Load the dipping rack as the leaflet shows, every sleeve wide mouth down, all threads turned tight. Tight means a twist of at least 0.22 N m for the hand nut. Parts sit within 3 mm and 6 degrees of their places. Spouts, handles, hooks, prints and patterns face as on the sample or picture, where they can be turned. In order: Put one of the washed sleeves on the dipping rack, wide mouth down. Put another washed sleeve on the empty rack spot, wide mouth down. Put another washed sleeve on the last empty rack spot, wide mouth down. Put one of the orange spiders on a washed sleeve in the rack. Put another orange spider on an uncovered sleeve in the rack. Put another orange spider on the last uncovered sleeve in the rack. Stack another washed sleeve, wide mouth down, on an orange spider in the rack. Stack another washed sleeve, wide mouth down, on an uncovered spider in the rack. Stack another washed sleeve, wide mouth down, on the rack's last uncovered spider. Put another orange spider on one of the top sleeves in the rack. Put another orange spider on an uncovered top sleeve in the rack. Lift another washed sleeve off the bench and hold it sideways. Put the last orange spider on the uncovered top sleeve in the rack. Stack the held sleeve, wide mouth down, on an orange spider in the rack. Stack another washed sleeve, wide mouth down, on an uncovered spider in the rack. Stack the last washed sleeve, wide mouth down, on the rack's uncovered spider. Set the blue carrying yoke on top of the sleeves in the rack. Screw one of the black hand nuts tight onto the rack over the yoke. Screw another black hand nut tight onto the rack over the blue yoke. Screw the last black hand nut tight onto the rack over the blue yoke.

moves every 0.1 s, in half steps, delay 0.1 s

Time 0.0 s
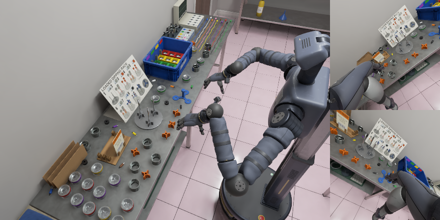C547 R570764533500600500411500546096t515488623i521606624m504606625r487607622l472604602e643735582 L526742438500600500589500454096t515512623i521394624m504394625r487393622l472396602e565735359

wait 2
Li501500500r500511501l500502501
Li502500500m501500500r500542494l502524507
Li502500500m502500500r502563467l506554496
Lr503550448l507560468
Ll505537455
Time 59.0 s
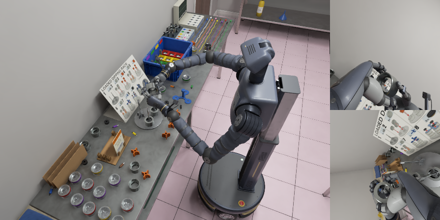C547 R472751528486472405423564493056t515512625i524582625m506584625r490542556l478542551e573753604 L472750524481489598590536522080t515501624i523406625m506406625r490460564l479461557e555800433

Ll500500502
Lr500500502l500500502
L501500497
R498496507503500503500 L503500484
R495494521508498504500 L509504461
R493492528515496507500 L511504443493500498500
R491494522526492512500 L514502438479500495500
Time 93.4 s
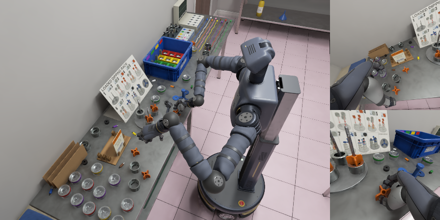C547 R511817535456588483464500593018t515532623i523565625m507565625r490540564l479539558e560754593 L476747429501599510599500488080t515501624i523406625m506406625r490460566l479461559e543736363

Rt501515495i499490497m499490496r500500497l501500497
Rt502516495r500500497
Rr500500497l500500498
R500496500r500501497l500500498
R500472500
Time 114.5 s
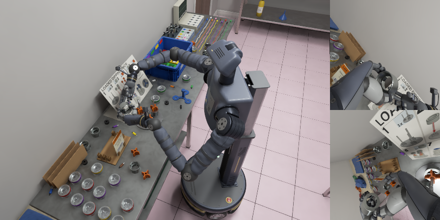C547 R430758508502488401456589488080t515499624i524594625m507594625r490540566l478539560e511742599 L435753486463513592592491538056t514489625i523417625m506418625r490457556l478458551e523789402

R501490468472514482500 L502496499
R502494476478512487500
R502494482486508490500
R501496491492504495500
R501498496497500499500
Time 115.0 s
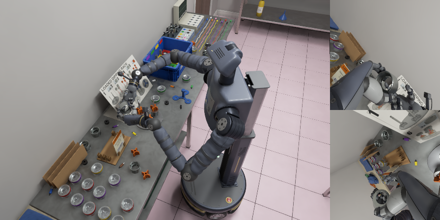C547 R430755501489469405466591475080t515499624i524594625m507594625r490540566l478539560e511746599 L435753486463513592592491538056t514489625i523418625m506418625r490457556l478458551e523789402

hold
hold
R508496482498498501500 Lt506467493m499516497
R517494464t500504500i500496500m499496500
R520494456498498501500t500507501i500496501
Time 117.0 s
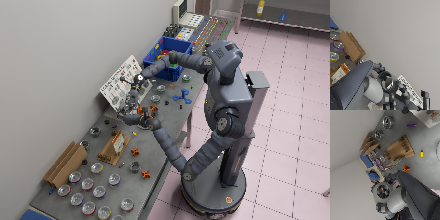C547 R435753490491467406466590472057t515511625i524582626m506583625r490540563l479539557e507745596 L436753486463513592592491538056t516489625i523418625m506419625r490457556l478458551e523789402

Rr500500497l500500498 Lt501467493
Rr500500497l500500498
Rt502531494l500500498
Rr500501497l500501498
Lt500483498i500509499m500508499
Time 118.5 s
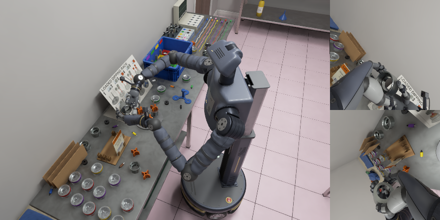C547 R435754490491468406466590472056t515511625i524581625m506582625r490542556l478541551e508745596 L436753486463513592592491538081t515502625i524406625m506406626r490459561l478460556e523789402

Lr500500503l500500502
hold
Lr500500502l501500501
Lr500500502
L501498497r500501501
R498500507501500502500 L506496487r500501501
R492502520503496508500 L516494467
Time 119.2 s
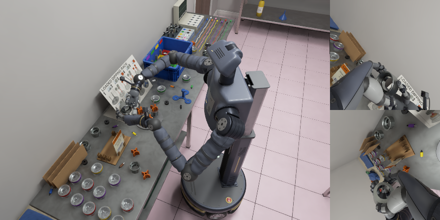C547 R435753490491468406466590472056t515511625i524581625m506582625r490542556l478541551e508745596 L436753486463513592592491538080t515501625i524406625m506406626r490459566l479461559e523789401

R491502527507492514500 L522492448494502500500
R494500524511488524500 L524488438482504498500e504462422
R497500522513486529500 L525486434473506495500e494442413
R501502525515484531500 L524488432468506493500e494434413
R503504531518486532500 L522488431465506491500
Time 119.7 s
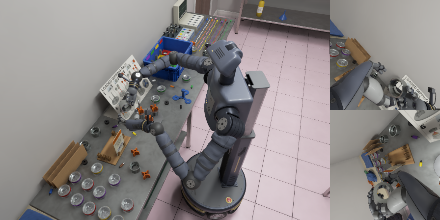C547 R433755496503474403454585476056t515511625i524581625m506582625r490542556l478541551e509747596 L441751473466524591593494537080t515501625i524406625m506406626r490460566l479461559e525782387

R506504534518486532500 L520488431465506491500
R508504535515486531500 L519490429465508491500
R510504535517486530500e511488513 L520490425466508493500
R511504536517486530500 L519490423466508493500
R513502536520486531500 L516492422465506491500
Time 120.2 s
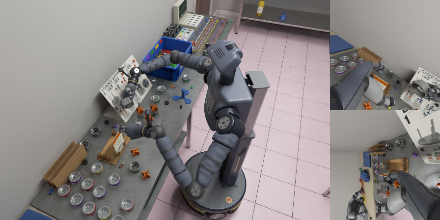C547 R435757505521494403434573481056t514511625i524581625m506582625r490542556l478541551e511746599 L446749453473554580594498533080t515501625i524406625m506406626r490460566l479461559e526765367

R515504537519486529500 L516494422465506491500
R514502538519488529500 L516494422465508491500
R515506535519488529500 L516494422466508493500
R515504535521486529500 L516494420466506493500
R516504533521486529500 L516494420467506491500
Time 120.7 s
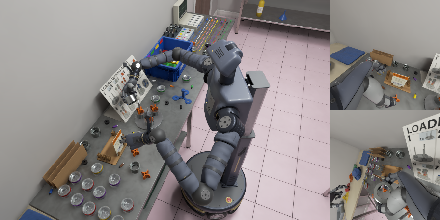C547 R440760516532521408417553483056t514510625i524581625m505582625r490542556l478541551e516743603 L451749429484580557596501526080t515501625i524406625m506406626r490460566l479461559e534748355

R513502531521488529500 L516496420467506491500
R515504531521486529500t504531494i497483497m501481495r500501500 L516496422466506493500
R515504529521486529500 L517496424466506493500
R514504527523486528500 L517496424465506491500
R513504523523488528500 L517496428467506491500
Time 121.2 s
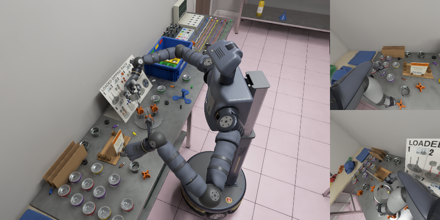C547 R443763525534548419408533481056t515510625i523581625m506582625r490543556l478541551e521740607 L456748406493595530598501521080t515501625i524406625m506406626r490460566l479461559e539740350

R512502521523488528500 L514496438472506493500
R511504519522486526500 L511498454477504495500
R510504516522486526500 L509498471486502497500
R509504512522486526500
R507506508524486525500 L501500497498500501500
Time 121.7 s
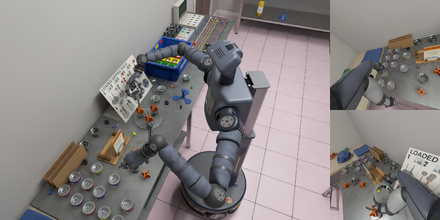C547 R446765530529570434404515475056t515510625i523580625m506581625r490543556l478541551e524738609 L459748393498599511599500517080t515501625i524406625m506406626r490460566l479461559e542737349

R506506504524486525500e504486505
R505520502521486522500
R503544501514490516500
R502572499510494509500
R502592499
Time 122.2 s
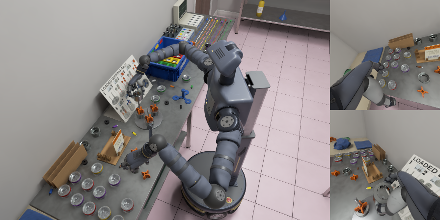C547 R447772532519586452406501465056t516510625i523580625m506581625r490543556l478541551e525737610 L459748392498600510599500517080t515501625i524406625m506406626r490460566l479461559e542737349

R503590501
R501568502
R500538500
R501514497
R502502499
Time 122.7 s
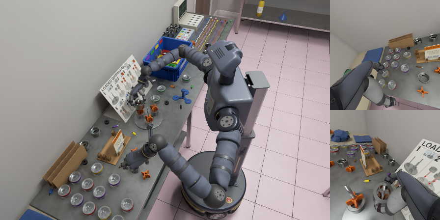C547 R447792532518587454407501464056t516509625i523580625m506581625r490543556l478541551e526743609 L459748393498600510599500517080t515501625i524406625m506406626r490460566l479461559e542737349

hold
hold
Rt501533494i499484498m500483496
R500494500
R500492500
hold
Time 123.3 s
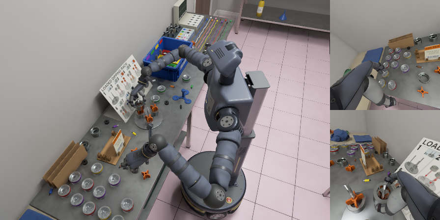C547 R447792532518587454407501464056t515510625i524580625m506581625r490543556l478541551e526743609 L459748393498600510599500517080t515501625i524406625m506406626r490460566l479461559e542737349

hold
hold
R497504499503500501500
R497512497505500502500
R499520496
R500524500
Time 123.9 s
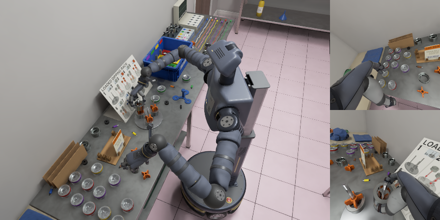C547 R446794531517588456407500464056t514510625i524580625m506581625r490543556l478541551e525744609 L459748393498600510599500517080t515501625i524406625m506406626r490460566l479461559e542737349

R501524502
R502520499
R500516500
R500510500t504533494m500482495
R500506500
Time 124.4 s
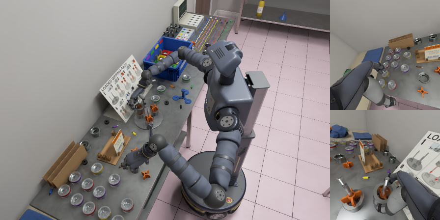C547 R446800531517588456407500464056t514510625i524580625m506581625r490543556l478541551e525746608 L459748393498600510599500517080t515501625i524406625m506406626r490460566l479461559e542737349

hold
hold
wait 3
R502498499
hold
hold
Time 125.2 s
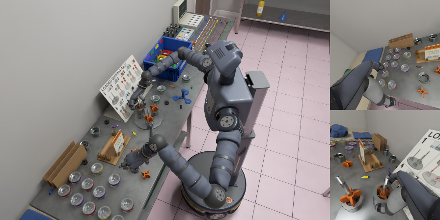C547 R446801531517588456407500464056t516509625i524580625m506581625r490543556l478541551e525746608 L459748393498600510599500517080t515501625i524406625m506406626r490460566l479461559e542737349

Rt501533494
hold
R503500501
R503502501
R500506500
R500506500
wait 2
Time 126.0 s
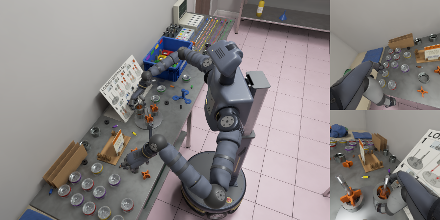C547 R446801531517588456407500464056t516509625i524580625m506581625r490543556l478541551e525747608 L459748393498599510599500517080t515501625i524406625m506406626r490460566l479461559e542737349

Rt500525496i498488498m500487497 L490524514499500498500e494502502
Rt500509500i499496500m500496500 L484550531497498499500e481514511
R500504500t500499500i500501500m500501500 L476570547497496499500e472528516
Rt500498500i500502500m500502500 L474584558497494497500
Rt500498500i500503500m500503500 L474588563497492497500
